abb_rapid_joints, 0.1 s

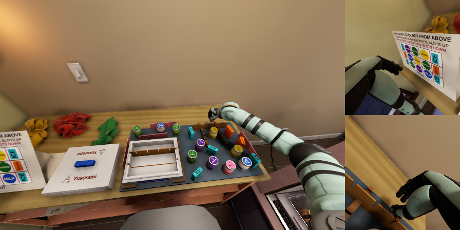R joints 42 54 -42 84 55 -59 56, 594 -314 116, 11 0 -99, 99 0 11, 16, tips 13 25 105, 18 54 105, 3 53 105. L joints 74 126 -80 122 98 -92 122, 303 574 325, 0 0 -100, -26 -97 0, 81, tips 13 10 103, 18 -89 104, 3 -90 105. Torso joints 332. Base. Camera 100 -8 647, 72 -8 -69, -10 -99 1
T_ROB_R: MoveAbsJ [41.9,53.7,-42.3,84.4,55.2,-59.5,56.1], vmax, fine, tool0;
T_ROB_R: g_MoveTo 16.1;
T_ROB_R: Set_thumb [12.5,24.9,104.6];
T_ROB_R: Set_index [17.8,54.0,105.4];
T_ROB_R: Set_middle [3.4,53.3,105.1];
T_ROB_L: MoveAbsJ [74.1,126.2,-79.6,122.0,97.8,-91.9,122.0], vmax, fine, tool0;
T_ROB_L: g_MoveTo 80.6;
T_ROB_L: Set_thumb [12.7,10.3,103.3];
T_ROB_L: Set_index [17.8,-89.1,104.2];
T_ROB_L: Set_middle [3.4,-89.6,105.2];
Set_torso [331.6];
Set_base [0.0,0.0,0.0];

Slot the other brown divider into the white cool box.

T_ROB_R: MoveAbsJ [41.5,53.3,-42.4,83.7,54.5,-58.5,55.6], vmax, fine, tool0;
T_ROB_R: g_MoveTo 16.0;
T_ROB_R: Set_thumb [12.5,24.4,104.7];
T_ROB_R: Set_index [17.7,54.5,105.1];
T_ROB_R: Set_middle [3.4,53.8,105.1];
T_ROB_L: MoveAbsJ [74.1,126.1,-79.6,121.9,97.8,-92.0,122.1], vmax, fine, tool0;
Set_base [-0.1,0.1,0.0];
